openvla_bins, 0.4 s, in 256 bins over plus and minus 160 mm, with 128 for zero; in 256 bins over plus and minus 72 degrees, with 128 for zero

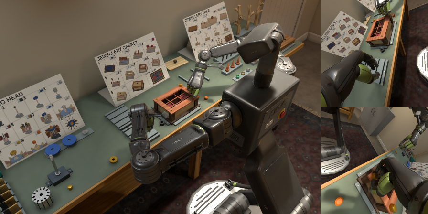R 194 -61 1630, -10 75 66, -34 59 -73, 13, tips 17 27 106, 17 67 108, 6 43 74, -10 40 66, -21 39 60. L -51 97 1392, 2 74 67, -13 66 -74, 13, tips 15 -33 124, 23 -61 125, 6 -61 126, -9 -40 66, -21 -39 59. Base. Camera 1125, -1 -75 -67

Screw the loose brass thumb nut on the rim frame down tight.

129 129 127 134 72 79 35 128 128 128 128 128 128 128 128 128 128 128 128 128 128 128 128 128 128 128 128 128 36 128 128 128 128 128 128 128 128 128 128 128 128 128 128 128 128 128 128
